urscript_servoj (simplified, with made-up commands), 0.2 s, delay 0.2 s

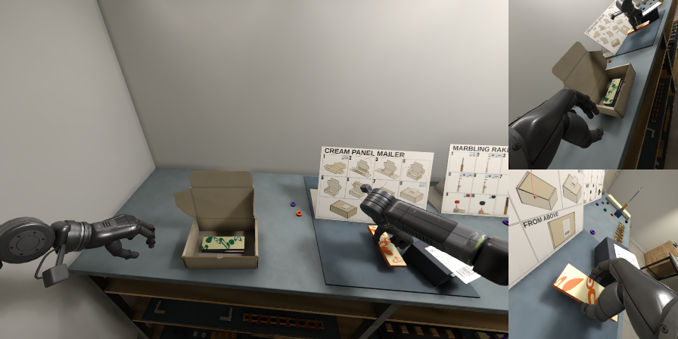R joints 64 52 -80 80 44 -96 122, 487 -454 58, 0 0 -100, -3 -100 0, 45, tips 15 16 124, 24 76 125, 7 76 125, -10 41 57, -22 41 51. L joints 20 90 -33 121 -80 31 157, 384 299 181, 15 -14 -98, -70 69 -21, 25, tips 15 -27 124, 24 -67 125, 6 -66 125, -10 -40 66, -22 -39 60. Torso joints 380. Base. Head 0 35. Camera 80 0 649, 82 0 -57, 0 -100 0
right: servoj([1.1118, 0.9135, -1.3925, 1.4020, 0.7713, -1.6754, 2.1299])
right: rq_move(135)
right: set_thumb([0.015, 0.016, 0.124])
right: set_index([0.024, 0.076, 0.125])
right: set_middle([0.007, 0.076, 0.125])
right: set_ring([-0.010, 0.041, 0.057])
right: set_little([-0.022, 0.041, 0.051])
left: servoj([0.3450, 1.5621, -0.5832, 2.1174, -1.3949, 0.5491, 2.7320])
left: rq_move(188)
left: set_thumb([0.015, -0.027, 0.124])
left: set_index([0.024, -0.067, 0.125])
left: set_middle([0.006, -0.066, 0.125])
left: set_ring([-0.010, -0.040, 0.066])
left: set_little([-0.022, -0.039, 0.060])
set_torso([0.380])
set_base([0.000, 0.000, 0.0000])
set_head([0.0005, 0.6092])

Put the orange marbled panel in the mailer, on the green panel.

right: servoj([1.2213, 0.9837, -1.4049, 1.6950, 0.8004, -1.7910, 2.0583])
right: rq_move(173)
right: set_thumb([0.017, 0.042, 0.118])
right: set_index([0.023, 0.062, 0.122])
right: set_middle([0.006, 0.063, 0.122])
right: set_ring([-0.010, 0.043, 0.056])
right: set_little([-0.022, 0.042, 0.051])
left: servoj([0.3456, 1.5619, -0.5827, 2.1171, -1.3945, 0.5500, 2.7321])
left: set_middle([0.006, -0.067, 0.126])
left: set_ring([-0.010, -0.041, 0.066])
left: set_little([-0.021, -0.039, 0.059])
set_base([0.000, 0.000, 0.0001])
